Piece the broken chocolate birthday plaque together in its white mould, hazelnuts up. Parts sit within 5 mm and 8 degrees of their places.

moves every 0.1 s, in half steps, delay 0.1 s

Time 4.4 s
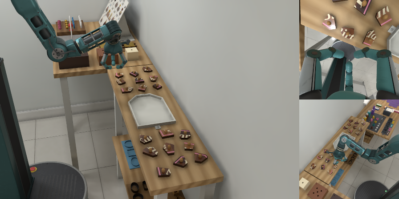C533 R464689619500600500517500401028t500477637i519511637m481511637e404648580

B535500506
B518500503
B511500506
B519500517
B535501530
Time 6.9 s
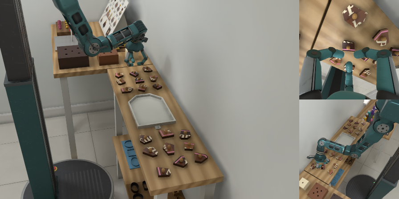C533 R486701648500600499536499407028t500477637i519511637m481511637e437649596

R502532501
R500516500
hold
hold
hold
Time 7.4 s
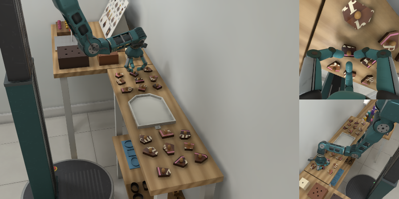C533 R486708648500600500536500407028t500477637i519511637m481511637e437649596

hold
hold
R503510499t500503500i497499500m503499500
R503520499t500508500i493496500m507496500
R502526501t500504500i498499500m502499500
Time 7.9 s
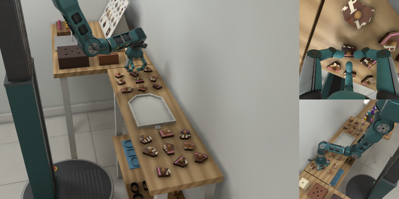C533 R486709648500600500536500407025t500479637i518510637m482510637e437649596

R500522500t500504497i494497496m506497496
R500516500t500501500i498499500m502499500
R500508500t500503500i496498500m504498500
Rt500503501
Rt500504501i497498501m503498501
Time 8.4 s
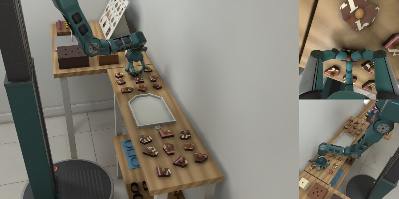C533 R486713648500600500536500407012t500485636i512507636m488507636e437649596

Rt500502498i496498497m504498497
R500498500t500506495i491495492m509495492
R501476498500498500500t500508493i488493490m512493490
R505452494502490496500t500506495i491495493m509495493
R526442479507468486500
R547448463510444471500t500505497
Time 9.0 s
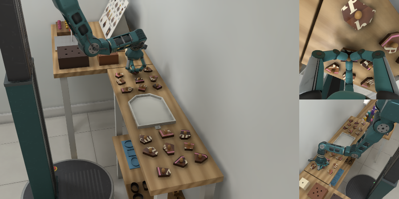C533 R486708648501600500539500408008t500487635i510506635m490506635e437649595

R567464450509432458500i492495494
R576480444504430451500
R579490429494430448500
R578490418483430447500
R572492406474432452500m508495494
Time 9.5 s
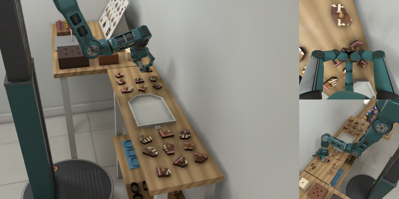C533 R503700635532594514579481441008t500487635i510506635m490506635e438649591

R570492398467436457500
R563496388459440465500
R556496385455442474500
R547498381451444483500
R541500380449444491500
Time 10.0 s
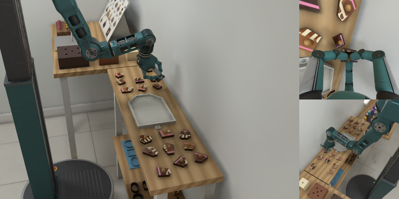C533 R520698609554583514583445501008t500487635i510506635m490506635e440649586

R534502376446442501500
R532502375446438510500
R525504381450436520500
R515506387454434531500
R504508400462432542500
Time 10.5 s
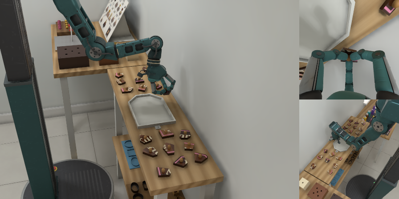C533 R528699577546589506567461564008t500487635i510506635m490506635e448646581

R497512414470432548500
R491514431480438546500
R486518446488446543500
R491524464494460530500
R499526479498474517500
